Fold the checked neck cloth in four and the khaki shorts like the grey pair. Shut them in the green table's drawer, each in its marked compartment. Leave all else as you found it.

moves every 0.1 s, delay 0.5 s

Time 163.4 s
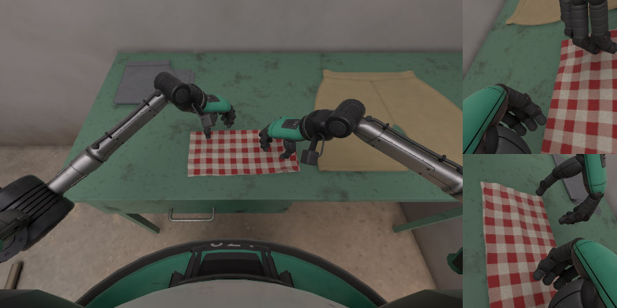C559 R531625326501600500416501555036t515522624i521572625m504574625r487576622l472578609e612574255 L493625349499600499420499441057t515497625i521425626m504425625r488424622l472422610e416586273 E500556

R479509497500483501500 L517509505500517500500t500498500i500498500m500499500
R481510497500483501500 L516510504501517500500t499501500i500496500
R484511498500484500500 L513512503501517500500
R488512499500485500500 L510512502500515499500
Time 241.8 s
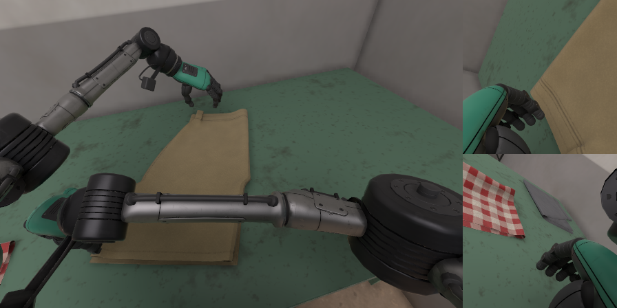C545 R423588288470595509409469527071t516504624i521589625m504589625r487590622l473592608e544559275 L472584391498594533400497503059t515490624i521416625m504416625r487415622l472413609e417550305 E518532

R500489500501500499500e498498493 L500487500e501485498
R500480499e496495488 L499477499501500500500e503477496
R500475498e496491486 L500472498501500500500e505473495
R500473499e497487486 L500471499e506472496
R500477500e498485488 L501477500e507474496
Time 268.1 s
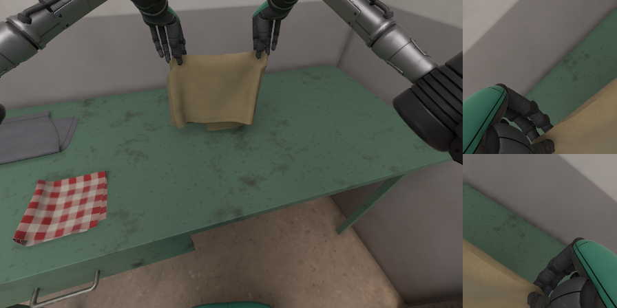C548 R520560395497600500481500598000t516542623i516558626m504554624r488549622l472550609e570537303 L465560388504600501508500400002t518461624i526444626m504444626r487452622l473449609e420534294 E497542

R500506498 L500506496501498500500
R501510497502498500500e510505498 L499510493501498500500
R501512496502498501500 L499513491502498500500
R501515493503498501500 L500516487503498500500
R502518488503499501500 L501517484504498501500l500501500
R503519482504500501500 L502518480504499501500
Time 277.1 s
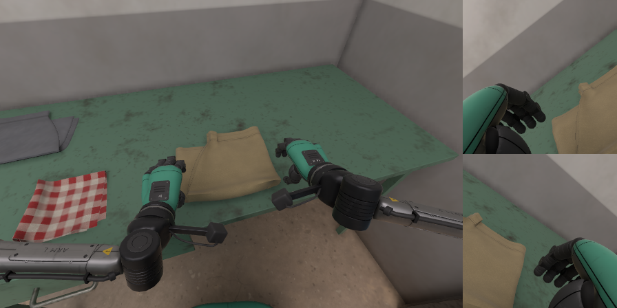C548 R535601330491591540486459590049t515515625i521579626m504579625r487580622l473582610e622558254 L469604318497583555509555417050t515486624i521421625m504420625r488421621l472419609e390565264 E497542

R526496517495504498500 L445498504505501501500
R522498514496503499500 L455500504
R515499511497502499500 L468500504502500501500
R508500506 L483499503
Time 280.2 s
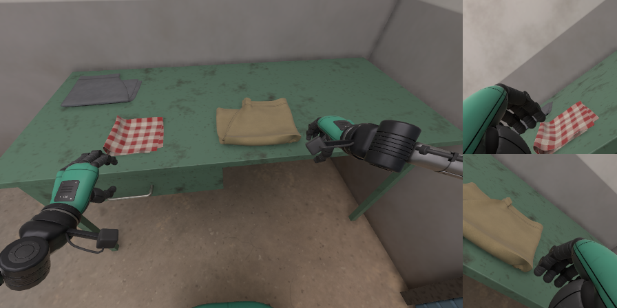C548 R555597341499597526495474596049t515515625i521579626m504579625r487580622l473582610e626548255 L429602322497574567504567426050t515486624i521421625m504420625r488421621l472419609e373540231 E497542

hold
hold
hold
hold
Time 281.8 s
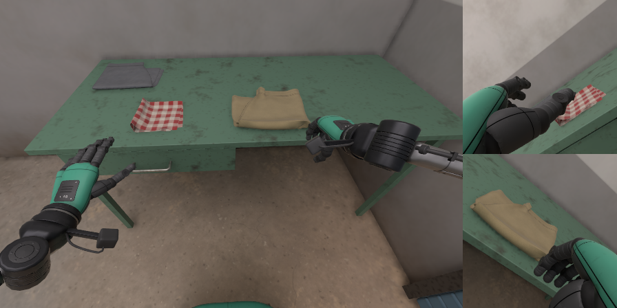C548 R555597341499597526495474596049t515515625i521579626m504579625r487580622l473582610e625548253 L429602322497574567504567426044t575422592i525363604m504362616r484374613l465394600e373540226 E497542

Lt506506504i498543498m500550500r503551506l506538507
Li499526492m500535491r503544495l505538498
Lm500516493r501524494l503524494
Lr500509497l501510496
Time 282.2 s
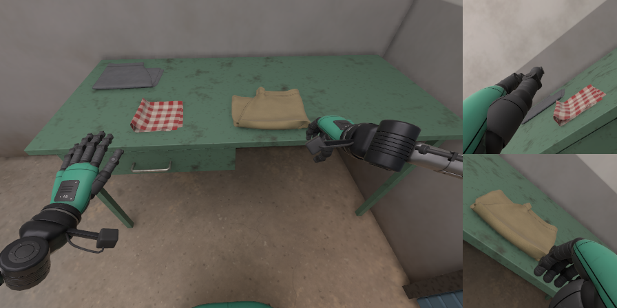C548 R555597341499597526495474596049t515515625i521579626m504579625r487580622l473582610e625548252 L429602322497574567504567426022t558398575i526366605m504356610r483359601l461381589e373540226 E497542

Lr500504498l501505497
L500502501
L500508503501500500500
L500516507
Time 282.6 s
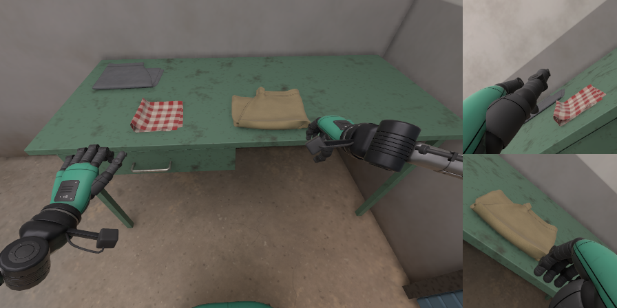C548 R555597341499597526495474596049t515515625i521579626m504579625r487580622l473582610e625548252 L429602322497574567504567426000t564404579i523418606m505413612r487415608l467424595e373540226 E497542

L501525512502500500500
L501532516503500500500
L501536519504500500500
L501538521504500500500
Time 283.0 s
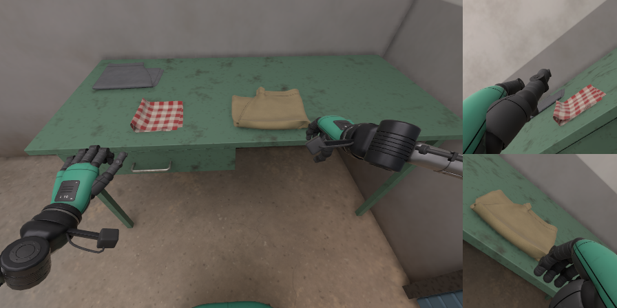C548 R555597341499597526495474596049t515515625i521579626m504579625r487580622l473582610e625548253 L429603322497574567504567426000t564404580i523419605m505416611r487421606l468431591e373540227 E497542

L501537522504500501500
L500536523504500501500
L500535524503499500500e517524528
L500535526503499500500
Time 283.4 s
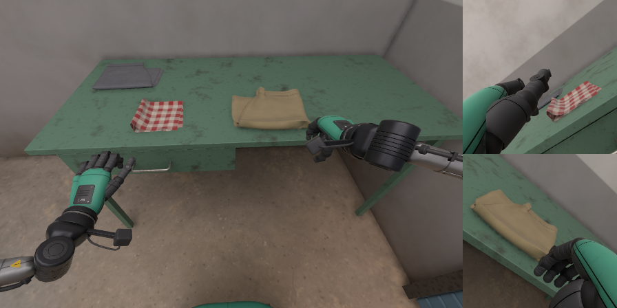C548 R555597341499597526495474596049t515515625i521579626m504579625r487580622l473582610e625548253 L429613328497572569504569428000t564404580i523419605m505416611r487421606l468431591e374547234 E497542

L501533527504500500500
L501533526504500501500
L500531528504500501500
L499530529504500500500
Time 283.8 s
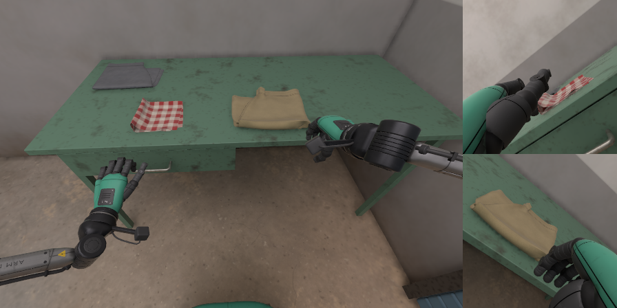C548 R555597341499597526495474596049t515515625i521579626m504579625r487580622l473582610e625548253 L429629337497568573503574432000t564404580i523419605m505416611r487421606l468431591e379558246 E497542

L498528529504500500500
L498524526503499500500
L498517521502499501500
L498511514
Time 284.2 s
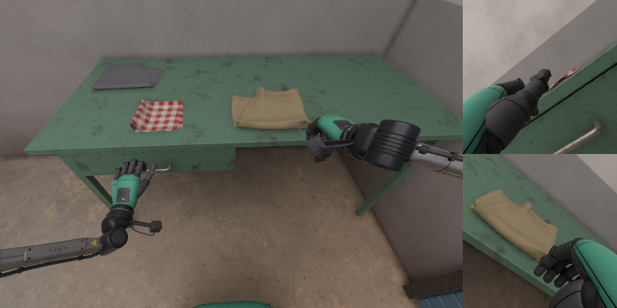C548 R555597341499597526495474596049t515515625i521579626m504579625r487580622l473582610e625548252 L429643349496564577503577436000t564404580i523419605m505416611r487421606l468431591e388568256 E497542

L499505507501500500500
hold
hold
Ll499502501
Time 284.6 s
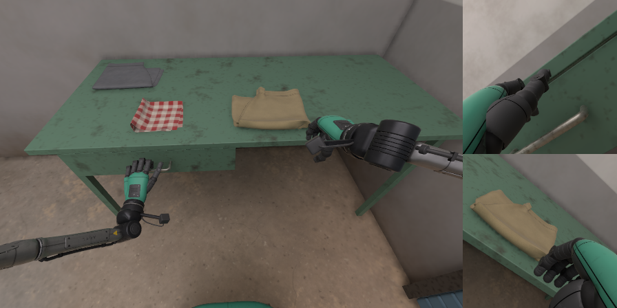C548 R555597341499597526495474596049t515515625i521579626m504579625r487580622l473582610e625548252 L429653360496560580503580441000t564404580i523419605m505416611r487421606l468431591e400578263 E497542

Ll500504502
Ll502504502
Ll503504502
Ll502504502
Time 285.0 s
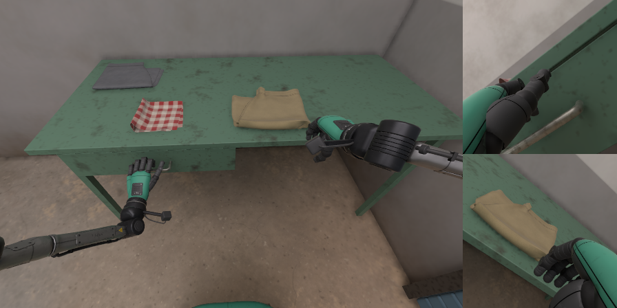C548 R555597341499597526495474596049t515515625i521579626m504579625r487580622l473582610e625548253 L428655363496559581503581441000t564404580i523419605m505416611r487421606l468431591e405581265 E497542

Ll501504502
Ll501504502
Ll501504502
Ll501504502
Ll500502502
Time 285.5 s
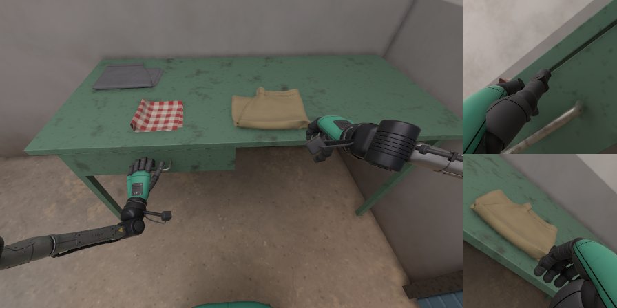C548 R555597341499597526495474596049t515515625i521579626m504579625r487580622l473582610e625548252 L428655363496559581503581441000t564404580i523419605m505416611r487421606l470436593e405581265 E497542

Ll500500502
Ll500498502
Ll500498502
Ll500498502
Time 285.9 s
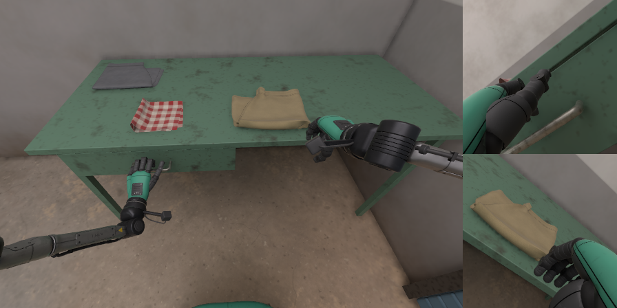C548 R555597341499597526495474596049t515515625i521579626m504579625r487580622l473582610e625548252 L428655363496559581503581441000t564404580i523419605m505416611r487421606l471441596e404581265 E497542

L499500500l499498502
Ll499498502
Ll500497502
Ll500497502
Ll500497502
Ll500497502
Ll497499502
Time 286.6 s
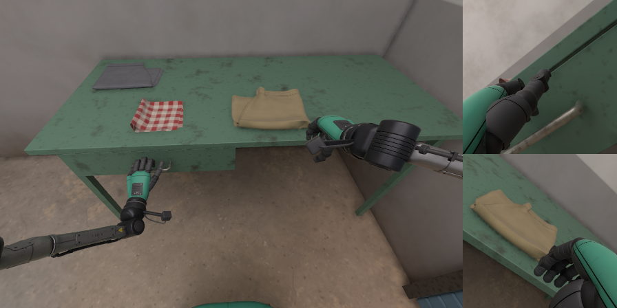C548 R555597341499597526495474596049t515515625i521579626m504579625r487580622l473582610e625548252 L428655363496559581503581441000t564404580i523419605m505416611r487421606l472439601e404581265 E497542

L500500500l499502502
Ll500494501e501498503
Ll501492501
Ll500491501
Ll500495501
L500500499l500496501
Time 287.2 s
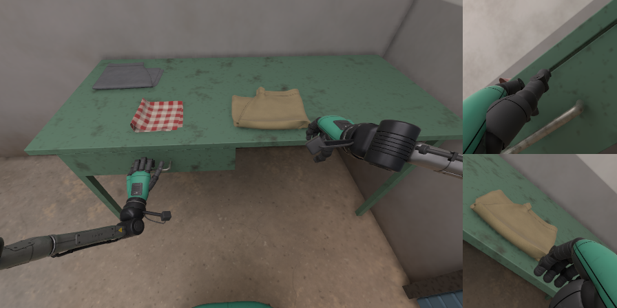C548 R555597341499597526495474596049t515515625i521579626m504579625r487580622l473582610e625548252 L428655363496559581503581441000t564404580i523419605m505416611r487421606l470434606e404581265 E497542

Ll500496501
Ll500496501
Ll499496500
Ll499496500
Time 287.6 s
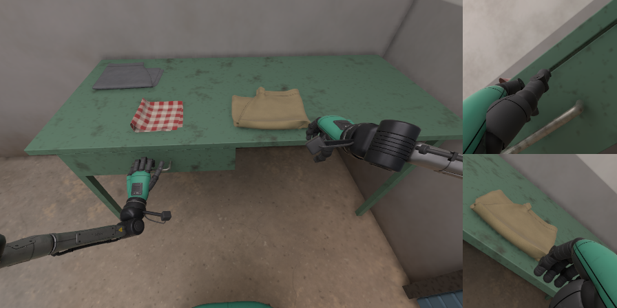C548 R555597341499597526495474596049t515515625i521579626m504579625r487580622l473582610e625548252 L428655363496559581503581441000t564404580i523419605m505416611r487421606l470425607e405581266 E497542

Ll499496500
hold
L500500501l500497500
L500501504l500497500
L500502507
L499503509l500497500
L500505509l500497500
L500506506l499497500
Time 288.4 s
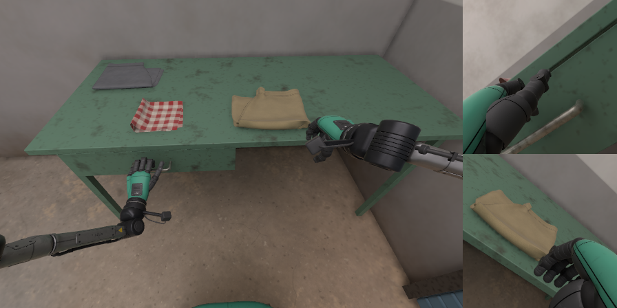C548 R555597341499597526495474596049t515515625i521579626m504579625r487580622l473582610e625548252 L428656363496559581503581441000t564404580i523419605m505416611r487421606l469416608e405581266 E497542

L500508503l499496499
L500509501l499495498
L500511501l499495498
L500511501
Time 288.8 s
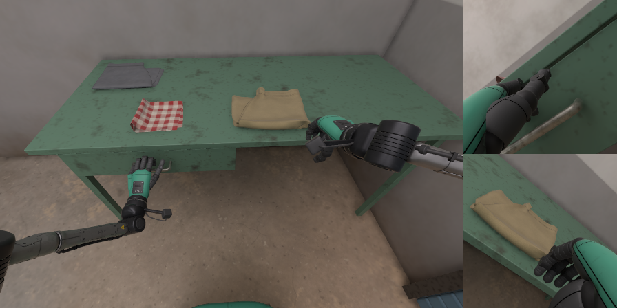C548 R555597341499597526495474596049t515515625i521579626m504579625r487580622l473582610e625548252 L428657366496559581503581441000t564404580i523419605m505416611r487421606l469412608e407582267 E497542

L500511500l500499500
L500510498
L500509497l500499500
L501507497l500497499
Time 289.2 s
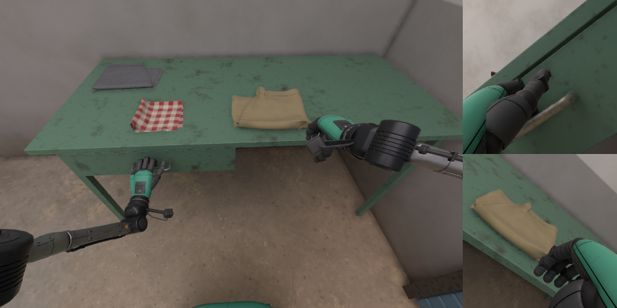C548 R555597341499597526495474596049t515515625i521579626m504579625r487580622l473582610e625548252 L428660367496559581503581441000t564404580i523419605m505416611r487421606l468406607e412584268 E497542

L500506497l500498499
Ll500502501
Ll500505503
Ll499506503
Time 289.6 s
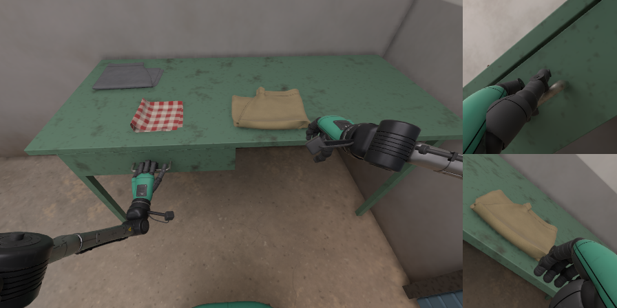C548 R555597341499597526495474596049t515515625i521579626m504579625r487580622l473582610e625548252 L428664367496558581503581442000t564404580i523419605m505416611r487421606l468403606e417588268 E497542

hold
L501503497
L501503494
L501503489
L501502484
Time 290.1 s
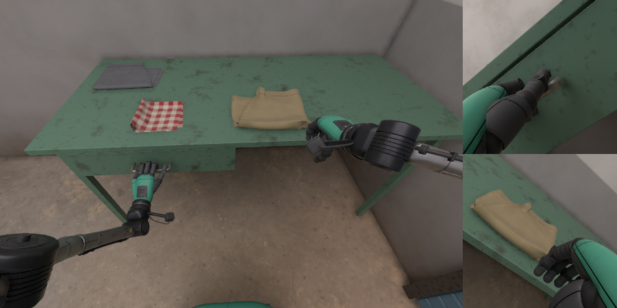C548 R555597341499597526495474596049t515515625i521579626m504579625r487580622l473582610e625549253 L428665367496559581502581441000t564404580i523419605m505416611r487421606l467398604e419589268 E497542

L501502481
L501502477i500502499
L501502476
L501502476
L501502476
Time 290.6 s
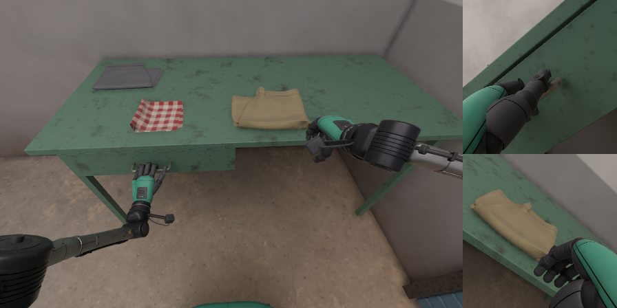C548 R555597341499597526495474596049t515515625i521579626m504579625r487580622l473582610e625549252 L428665365496559581502581441000t564404580i523418606m505416611r487421606l467398603e417588267 E497542

L501502476
L501502476e493500493
L501502476r500502500e494500494
L501502478
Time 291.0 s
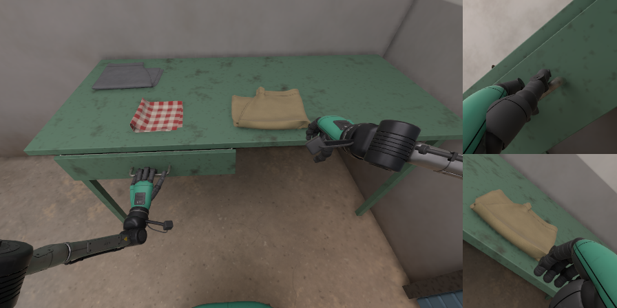C548 R555597341499597526495474596049t515515625i521579626m504579625r487580622l473582610e625548252 L428665359496560580502580440000t564404580i523418606m505416611r487420606l467398603e411587265 E497542

L501502481
L500502486i500503499
L500502490
hold
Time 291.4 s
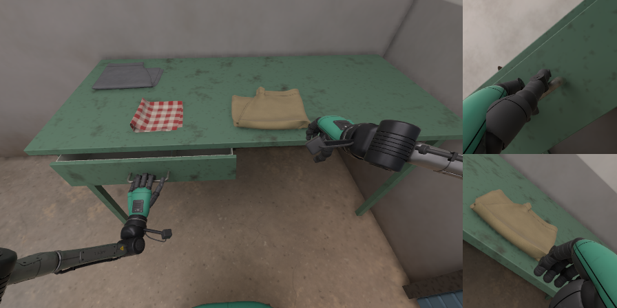C548 R555597341499597526495474596049t515515625i521579626m504579625r487580622l473582610e625548252 L429665352496560580502580440000t564404580i523418606m505416611r487420606l467398603e407586262 E497542

hold
L500502489
L500502485
L501502479
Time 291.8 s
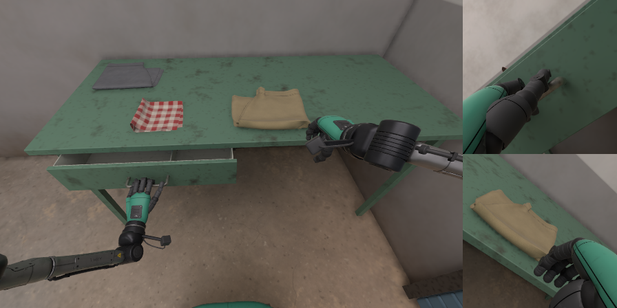C548 R555597341499597526495474596049t515515625i521579626m504579625r487580622l473582610e625548252 L429665348496560580502580440000t564404580i523418606m505416611r487421607l467398603e405585261 E497542

L501502474
L501502470
L501502469r500502499l499505503
L501502469
L501503469l499506503
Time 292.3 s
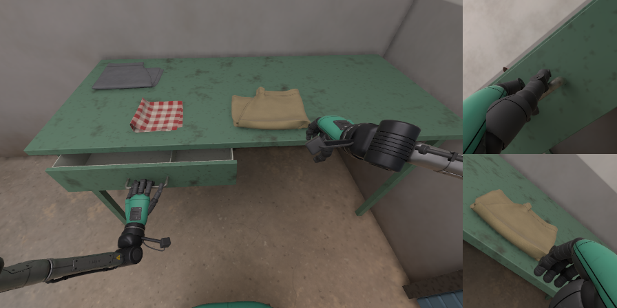C548 R555597341499597526495474596049t515515625i521579626m504579625r487580622l473582610e625548252 L429665346496560580502580440000t564404580i524418606m505416611r487421607l467398603e404585260 E497542

L501503468r500501499
L501503468501499499500l499505503
L501503468e497502492
L501503468
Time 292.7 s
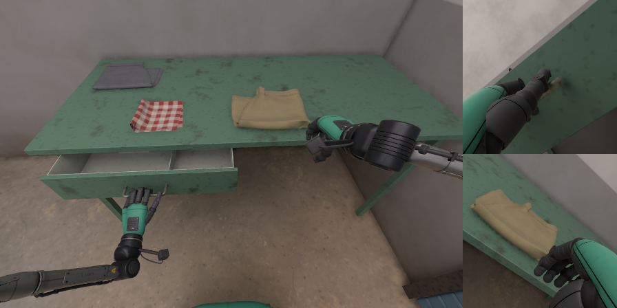C548 R555597341499597526495474596049t515515625i521579626m504579625r487580622l473582610e625548252 L430665337496560580502580440000t564404580i524418606m505416611r487421607l467397603e401584256 E497542

L501502469
L500502469
L500502470i499503499l500505503
L500502471
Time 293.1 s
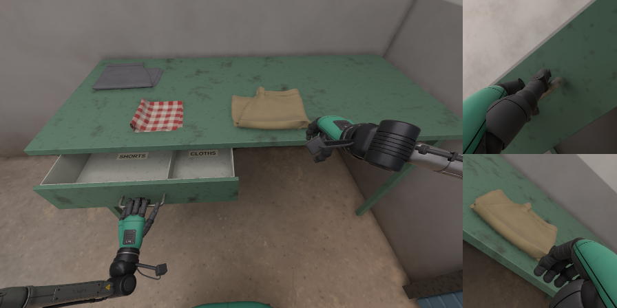C548 R555597341499597526495474596049t515515625i521579626m504579625r487580622l473582610e625548252 L430665328495560580501580440000t564404580i524418606m505416611r487421606l467397603e398584252 E497542

L500502476
L500502481
L499502487l499505502
hold
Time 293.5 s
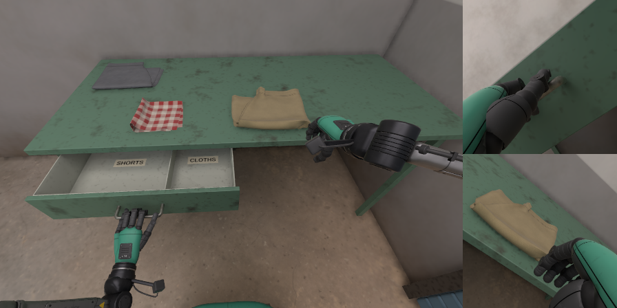C548 R555597341499597526495474596049t515515625i521579626m504579625r487580622l473582610e625548252 L431665318496560580502580440000t564404580i524418606m505416611r487420606l467397603e396583250 E497542

hold
L499503488
L500503483
L500503477i500501499l499503502
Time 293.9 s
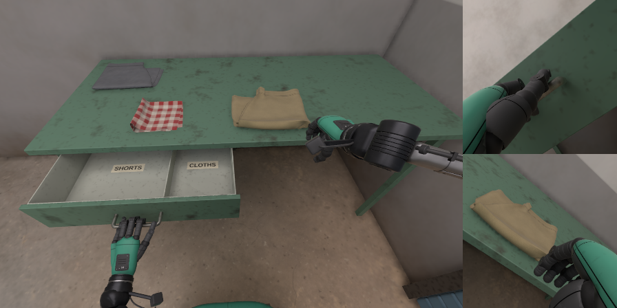C548 R555597341499597526495474596049t515515625i521579626m504579625r487580622l473582610e625548252 L431665312495560580501580440000t564404580i523419606m505416611r487421606l467397603e395584247 E497542

L500503474
L500503473
L500502474
L500502473e502504495
L500502474
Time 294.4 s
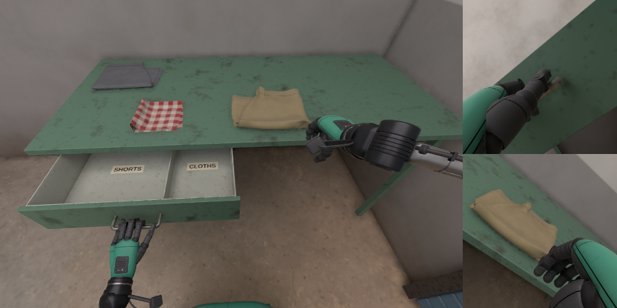C548 R555597341499597526495474596049t515515625i521579626m504579625r487580622l473582610e625548252 L431665310495560580501580440000t564404580i523419606m505416611r487421606l467397603e394583246 E497542

L500502476
L499502480
L499502485
hold
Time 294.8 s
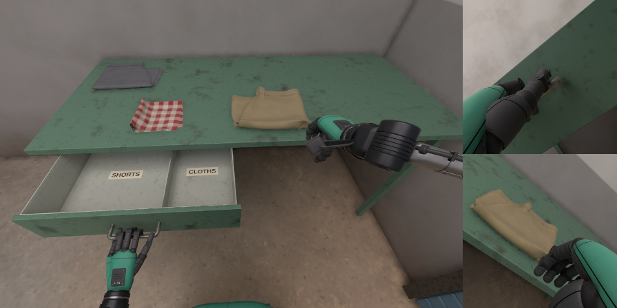C548 R555597341499597526495474596049t515515625i521579626m504579625r487580622l473582610e625548252 L431666303496560580501580440000t564404580i523418606m505416611r487420606l467396602e393584243 E497542

hold
hold
L499502488
L499501483
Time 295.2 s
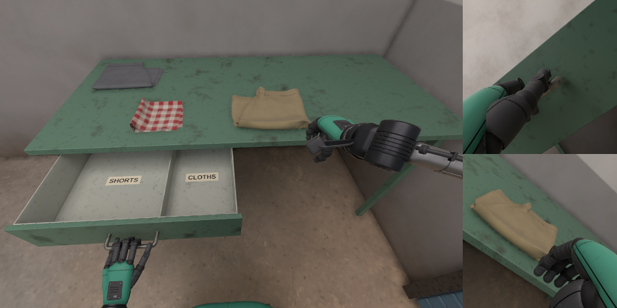C548 R555597341499597526495474596049t515515625i521579626m504579625r487580622l473582610e625548252 L432666296496560580501580440000t564404580i523417606m505416611r487420606l467396602e393584242 E497542

L499501483
hold
hold
hold
L499502487
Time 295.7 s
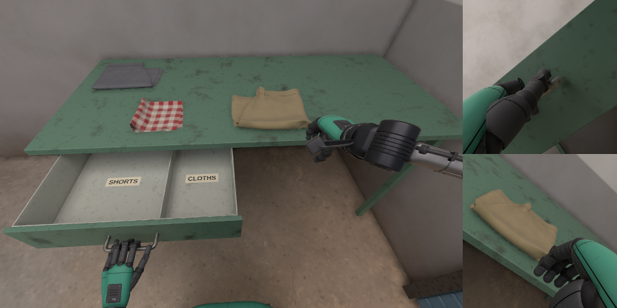C548 R555597341499597526495474596049t515515625i521579626m504579625r487580622l473582610e625548252 L432666295496560580501580440000t564404580i523417606m505416611r487420606l467396602e393584242 E497542

L499502483l499503502
L499502483
hold
hold
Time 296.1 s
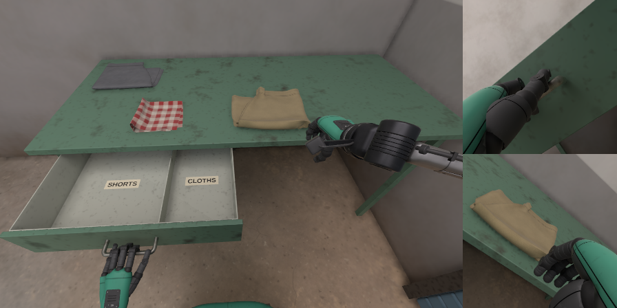C548 R555597341499597526495474596049t515515625i521579626m504579625r487580622l473582610e625548252 L432666292496560580501580440000t564404580i523417606m505416611r487420606l467396602e393584241 E497542

hold
L499501488
L499501483
L499501483
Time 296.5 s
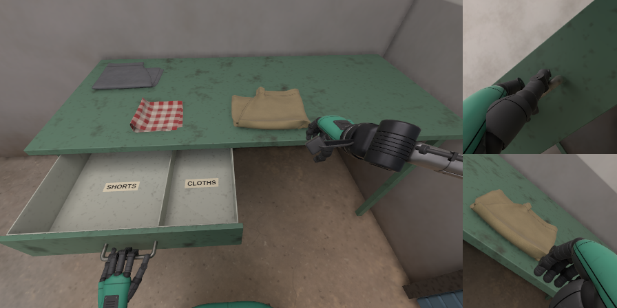C548 R555597341499597526495474596049t515515625i521579626m504579625r487580622l473582610e625548252 L432666289496560580501580440000t564404580i523417606m505416611r487420606l467395602e393585240 E497542

hold
hold
Ll499503502
L499501493
L499501488
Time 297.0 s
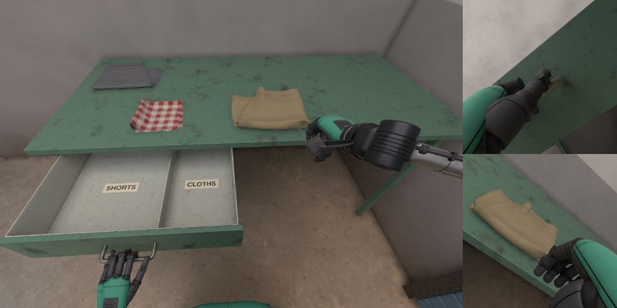C548 R555597341499597526495474596049t515515625i521579626m504579625r487580622l473582610e625548252 L432666287496560580502580440000t564404580i524417606m505416611r487419606l467395602e393585239 E497542

L499501483
L499501483
hold
hold
hold
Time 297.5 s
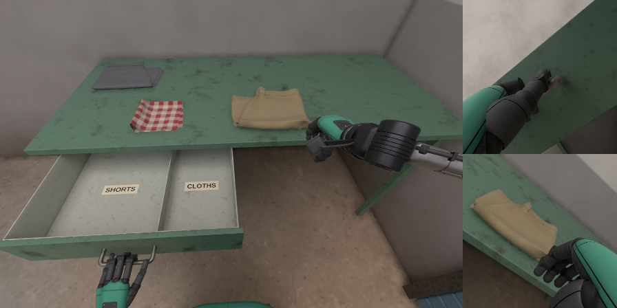C548 R555597341499597526495474596049t515515625i521579626m504579625r487580622l473582610e625548252 L432666286496560580502580440000t564404580i524417606m505416611r487419606l467395602e393585238 E497542

L499501488
L499501483
L499501483
hold
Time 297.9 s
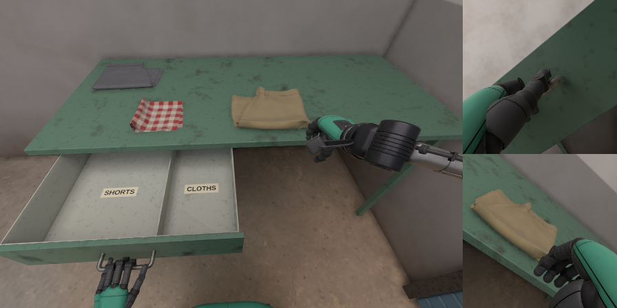C548 R555597341499597526495474596049t515515625i521579626m504579625r487580622l473582610e625548252 L432666283496560580501580440000t564404580i524417606m505416611r487419606l467395602e393585237 E497542

hold
hold
L499501488
L499501483e502504489
L499501483e502504488
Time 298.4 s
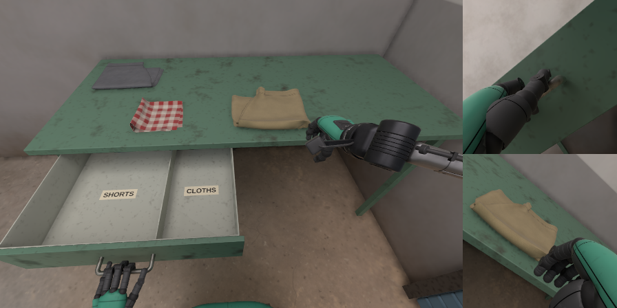C548 R555597341499597526495474596049t515515625i521579626m504579625r487580622l473582610e625548252 L433666280496560580501580440000t564404580i524417606m505416611r487419606l467395602e393585236 E497542

hold
hold
hold
L499501488
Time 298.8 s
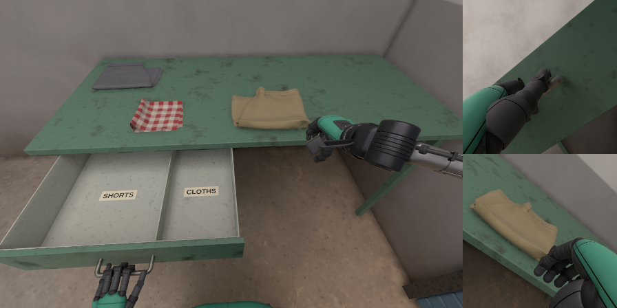C548 R555597341499597526495474596049t515515625i521579626m504579625r487580622l473582610e625548252 L433666279496560580502580440000t564404580i524417606m505416611r487419606l467395602e393586236 E497542

L499501483
L499501484
hold
hold
